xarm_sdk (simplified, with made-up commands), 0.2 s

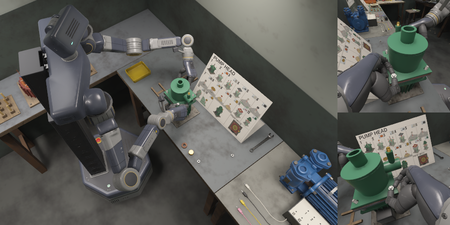R 457 -121 169, 19 72 -67, 97 -26 0, 3, tips 23 33 108, 19 56 104, 7 45 62, -10 43 56, -22 42 51. L 518 3 170, -54 -19 -82, -32 95 -1, 2, tips 18 -34 106, 19 -58 107, 7 -44 72, -10 -40 64, -22 -39 58. Base. Camera 186 -902 1466, 14 50 -86, 95 -31 -3
right.set_servo_cartesian([456.7, -120.8, 168.9, -179.6, -48.0, 74.8])
right.set_gripper_position(25)
right.move_thumb(22.8, 32.8, 108.1)
right.move_index(19.1, 55.9, 104.2)
right.move_middle(6.8, 45.3, 62.3)
right.move_ring(-9.8, 42.5, 56.1)
right.move_little(-22.0, 41.9, 51.0)
left.set_servo_cartesian([518.1, 3.1, 169.8, -179.5, -35.1, -161.4])
left.set_gripper_position(18)
left.move_thumb(18.3, -33.8, 105.5)
left.move_index(18.8, -57.8, 107.2)
left.move_middle(6.6, -43.7, 72.3)
left.move_ring(-9.7, -40.4, 64.0)
left.move_little(-21.6, -39.3, 58.1)
base.move(0.0, 0.0, 0.0)

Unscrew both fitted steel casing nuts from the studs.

right.set_servo_cartesian([456.7, -117.4, 168.7, -179.5, -48.1, 80.7])
right.set_gripper_position(0)
right.move_thumb(21.9, 59.5, 88.6)
right.move_index(23.0, 37.2, 91.5)
right.move_ring(-9.9, 42.7, 56.0)
right.move_little(-21.7, 41.9, 50.9)
left.set_servo_cartesian([518.5, 4.0, 167.8, -179.7, -35.2, -161.1])
left.set_gripper_position(3)
left.move_thumb(21.2, -57.5, 89.7)
left.move_index(23.7, -34.9, 90.3)
left.move_middle(6.6, -43.7, 69.3)
left.move_ring(-9.7, -40.4, 61.1)
left.move_little(-20.5, -39.3, 56.5)
base.move(-0.1, 0.0, 0.0)
